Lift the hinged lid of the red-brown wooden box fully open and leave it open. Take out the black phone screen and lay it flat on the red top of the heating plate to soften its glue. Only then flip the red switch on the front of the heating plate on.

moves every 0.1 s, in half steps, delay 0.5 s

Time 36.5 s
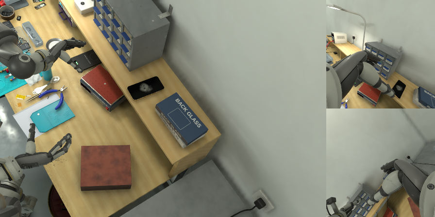C560 R459729352524500597597504476080t513490603i518589604m503590605r489590602l476588586e445764248 L472743426583555508502510401081t513510603i518411604m503411605r489410602l476412586e371720443

hold
R497492501 L497492501e498500506
R489474502499500497500e487490508 L492476502499500497500e499492516
R486456503e475482510 L486458503e500474522
R488446504499500497500e464474507 L489446502499500497500e504460519
R496444499e463470505 L496442499e509454515
R504456498e464474500 L504456498e511454512
R508464498e464476500 L507464500e511454509
R506464499e466480501 L504464501e511452505
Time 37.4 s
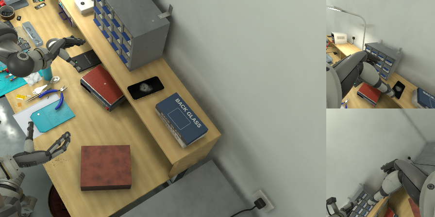C560 R457723352524500597597502476080t513490603i518589604m503590605r489590602l476588586e443762250 L470737426584553507503510400081t513510603i518411604m503411605r489410602l476412586e370717446

R507470497501500503500e466484501 L506468499501500503500e512450503
R511486498e467494500 L511484498e518454502
R514500497501500503500e482508502 L512500496501500503500e516476501
hold
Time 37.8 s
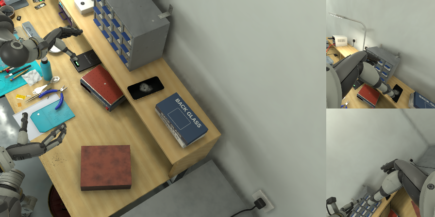C560 R457713352524500597597501476080t513490603i518589604m503590605r489590602l476588586e437757250 L470728426584553507503509400081t513510603i518411604m503411605r489410602l476412586e372710448

L504502501
R497496501
hold
hold
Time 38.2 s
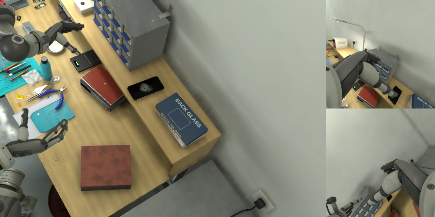C560 R459708352524500597597503476080t513490603i518589604m503590605r489590602l476588586e428754251 L471722426583555508503510401081t513510603i518411604m503411605r489410602l476412586e375698449

L504506498497502501500
L509518494490504501500
L512530489483506501500e507510507
L517544482474508502500e511512509
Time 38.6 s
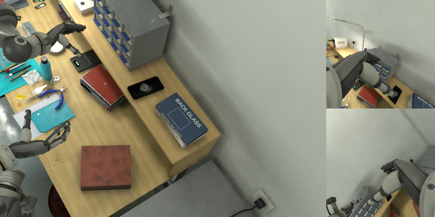C560 R459709352524500597597503476080t513490603i518589604m503590605r489590602l476588586e429754251 L472723426583555508503510401081t513510603i518411604m503411605r489410602l476412586e376699449

L522560474465510503500e516522515
L526574467455512504500e521532519
R502500501 L525584459446512505500e523538523
L521590447435510508500e527546525
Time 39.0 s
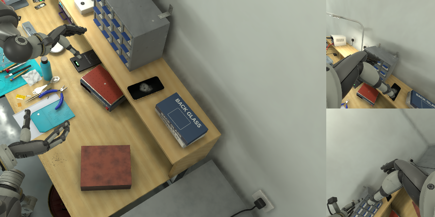C560 R459709352524500597597503476080t513490603i518589604m503590605r489590602l476588586e429754251 L473726425583555502500503400081t513510603i518411604m503411605r489410602l476412586e377700450

L517596437427508509500e530552524
L514598428420504512500e528558526
L508594419411500516500e531568523
L501588412404496518500e529574521
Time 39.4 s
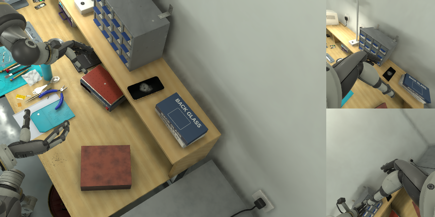C560 R459709352524500597597503476080t513490603i518589604m503590605r489590602l476588586e429754251 L478739418581555481493476403081t513510603i518411604m503410605r489410602l476412586e380704453

L496578409398490524500e527580520
L493568409394484531500e528582516
L491558412390478536500e522588514
L491548420388474539500e519594508
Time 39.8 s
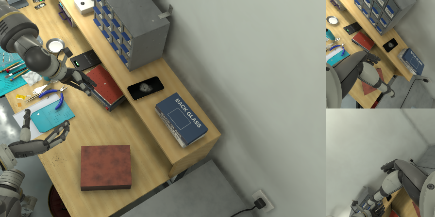C560 R459709352524500597597503476080t513490603i518589604m503590605r489590602l476588586e429754251 L481760402576541449494427432081t513510603i518411604m503410605r489410602l476412586e387715458

L493538431388470543500e515596503
L496534445389466549500e511598498
L499536458391464553500e504598493
L500538471393464554500
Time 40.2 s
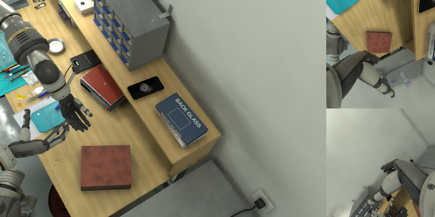C560 R459709352524500597597503476080t513490603i518589604m503590605r489590602l476588586e429754251 L480776380579506438518403514081t513510603i518411604m503410605r489410602l476412586e394737462

L504542483397462554500e495598482
L503550492402460555500e493588478
L500556500407458554500e488584475
L494566506413458553500e483582472
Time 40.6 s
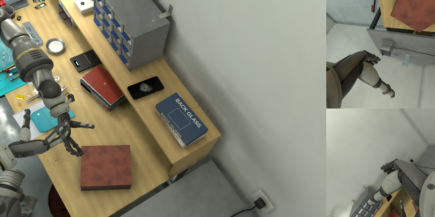C560 R459709352524500597597503476080t513490603i518589604m503590605r489590602l476588586e429754251 L479784369592494462532457585081t513510603i518411604m503410605r489410602l476412586e397758462

L489574510419458550500e481576471
L485576512427458545500e479570470
L479576510436460542500e477562470
L472574506443462539500e477554470
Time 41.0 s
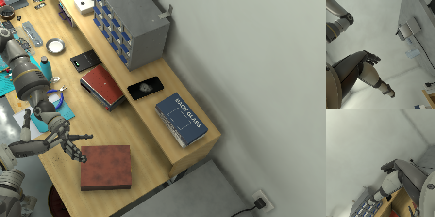C560 R459709352524500597597503476080t513490603i518589604m503590605r489590602l476588586e429754251 L480796368598517489504537593081t513510603i518411604m503410605r489410602l476412586e395778458

L469570504451466535500e478548471
L469564504459468530500e479542474
L470556502466472526500e482534476
L474544500474476521500e486526481
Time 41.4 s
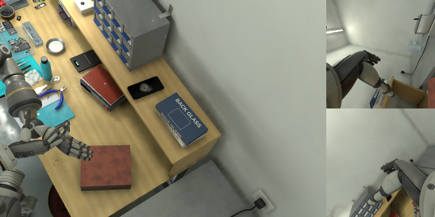C560 R459709352524500597597503476080t513490603i518589604m503590605r489590602l476588586e429754251 L477813370587549499460574554081t513510603i518411604m503410605r489410602l476412586e390794451

L477534499480482516500e488520485
L484524499485488512500e490514489
L490514501493494507500e494508494
Le498502499
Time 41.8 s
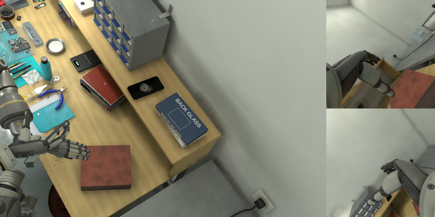C560 R459709352524500597597503476080t513490603i518589604m503590605r489590602l476588586e429754251 L469828371574568500433573517081t513510603i518411604m503410605r489410602l476412586e386803446

hold
hold
L501500498500500500500
L503504499
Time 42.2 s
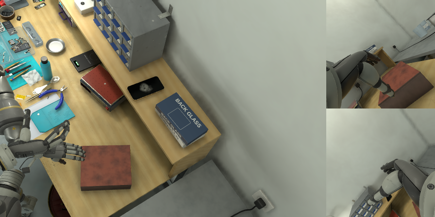C560 R459709352524500597597503476080t513490603i518589604m503590605r489590602l476588586e429754251 L465834371567574498426567502081t513510603i518411604m503410605r489410602l476412586e384806443

L513522502
L527542503
L536548504
L537542505
L537530505
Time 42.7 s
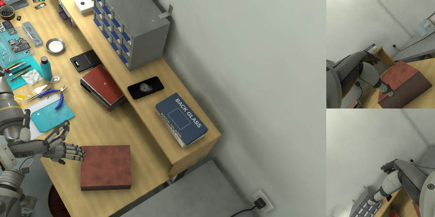C560 R459709352524500597597503476080t513490603i518589604m503590605r489590602l476588586e429754251 L465834371567574499426567501081t513510603i518411604m503410605r489410602l476412586e384806443

L534520503500502500500e520502492
L528510501
L522504503
L516500501
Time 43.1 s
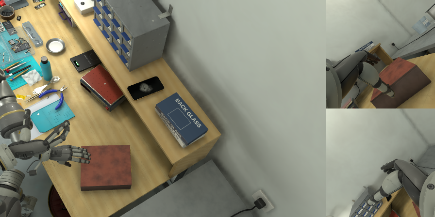C560 R459709352524500597597503476080t513490603i518589604m503590605r489590602l476588586e429754251 L472843372567574499426567502081t513510603i518411604m503410605r489410602l476412586e385809439

L511500502
L506498502
L504496501
L504492501t500498501
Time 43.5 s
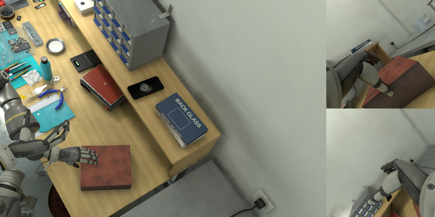C560 R459709352524500597597503476080t513490603i518589604m503590605r489590602l476588586e429754251 L479846372567574498426567502081t513510603i518411604m503410605r489410602l476412586e388810438

L503488499t500497501
L500484500499500497500t500496502
L500482500499500494500t500495502
L499478502501500491500t499494502
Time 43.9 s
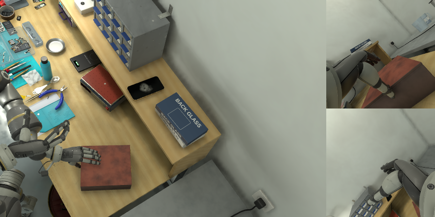C560 R459709352524500597597503476080t513490603i518589604m503590605r489590602l476588586e429754251 L480846372567575498426567502081t513513602i518411604m503410605r489410602l476412586e389810437

L499474502500500488500
L499466502500500486500t499494502
L500458500499500480500e498496506
L500450500499500473500e499496504
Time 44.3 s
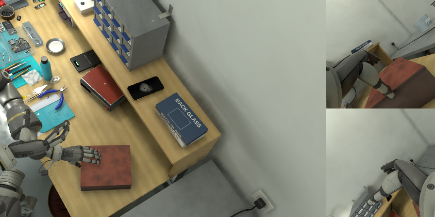C560 R459709352524500597597503476080t513490603i518589604m503590605r489590602l476588586e429754251 L480842372568573498427568502081t513514602i518411604m503410605r489410602l476412586e389809438

L503444502499500468500
L506440502500500467500
L511438502500500464500t500496501
L518440502500500464500
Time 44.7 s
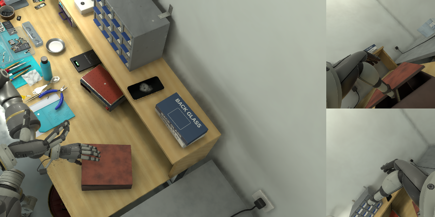C560 R459709352524500597597503476080t513490603i518589604m503590605r489590602l476588586e429754251 L480836373574567498433574502081t513511603i518411604m503410605r489410602l476412586e388809439

L527440503499500466500
L543436504498500477500
L558432507499500490500t500499500e543490497
L569436507502500494500t500501500e551486495
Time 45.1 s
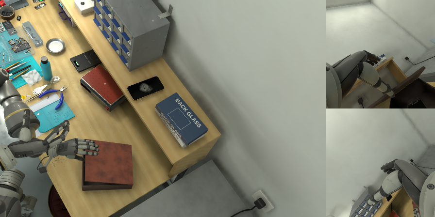C560 R459709352524500597597503476080t513490603i518589604m503590605r489590602l476588586e429754251 L481821373589545497455589501081t512509604i518411604m503410605r489410602l476412586e388809439

L577446507501500496500e552490486
L584456507499500494500t500502500e553496477
L588466508499500494500e554498473
L589480506501500496500t500501500e554498469
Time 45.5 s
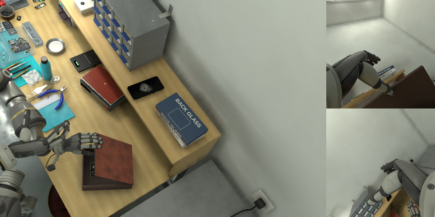C560 R459709352524500597597503476080t513490603i518589604m503590605r489590602l476588586e429754251 L489808374595530497470596501081t512507604i518411604m503410605r489410602l476412586e391809438

L587488507501500496500t500501500
L575494506t500501500
L563498506499500497500
L552504505499500497500
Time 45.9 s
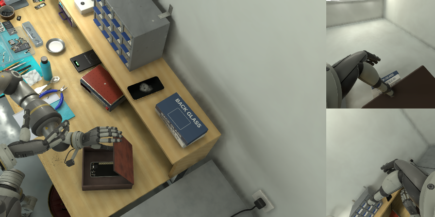C560 R459709352524500597597503476080t513490603i518589604m503590605r489590602l476588586e429754251 L506797375597525497475597501081t512509604i518411604m503410605r489410602l476412586e402807436

L541506503499500497500
L523502501
hold
hold
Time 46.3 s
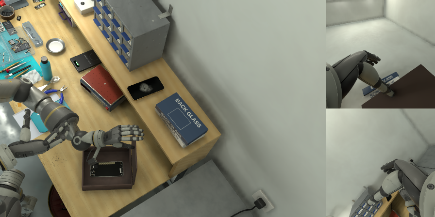C560 R459709352524500597597503476080t513490603i518589604m503590605r489590602l476588586e429754251 L524795376597523497477597501081t512510603i518411604m503410605r489410602l476412586e413806428

hold
hold
L490506501507500507500
L478510500516502515500
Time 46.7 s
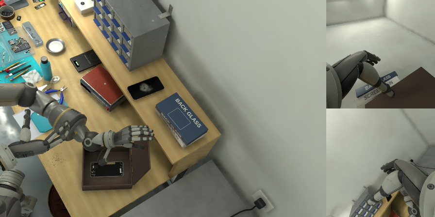C560 R459709352524500597597503476080t513490603i518589604m503590605r489590602l476588586e429754251 L531795377598521497479598500081t512510603i518411604m503410605r489410602l476412586e419806423

L471512497521502523500e482482538
L468514498524502525500e486472543
L464516496526502526500e489466546
L464516496525502528500
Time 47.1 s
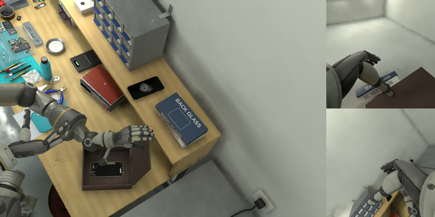C560 R459709351524500597597503476080t513490603i518589604m503590605r489590602l476588586e429754251 L530796377597523498477597502081t512510603i518411604m503410605r489410602l476412586e418806424

L464516496526504529500
L464518496526504529500
L464518496526502529500
L464518496526502529500
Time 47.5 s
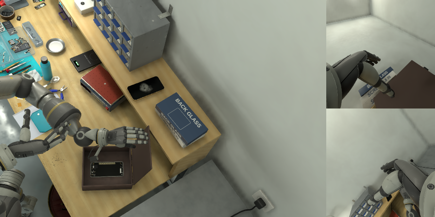C560 R459709352524500597597503476080t513490603i518589604m503590605r489590602l476588586e429754251 L523799377591540502460590519081t512510603i518411604m503410605r489410602l476412586e415801433

L466518497526502529500
L466518497526504529500
L466518494525504528500
L467520495525504528500
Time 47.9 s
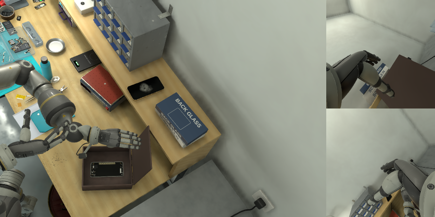C560 R459709352524500597597503476080t513490603i518589604m503590605r489590602l476588586e429754251 L515804376581558510443574536081t512510603i518411604m503410605r489410602l476412586e415792441

L467522495525506528500
L469522496523508530500
L471524497522510531500
L472528496521512530500
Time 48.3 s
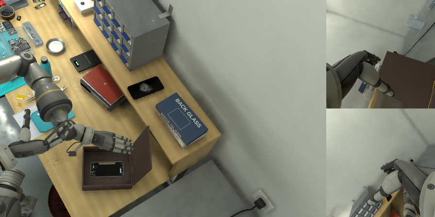C560 R459709352524500597597503476080t513490603i518589604m503590605r489590602l476588586e429754251 L508808376569569520432554549081t512510603i518411604m503410605r489410602l476412586e416786444

L473530497517516528500
L478530497515518529500i500501500m500501500r500501500e512480500
L481532500511520531500
L487534498506524530500t500499500r500501500l500501500
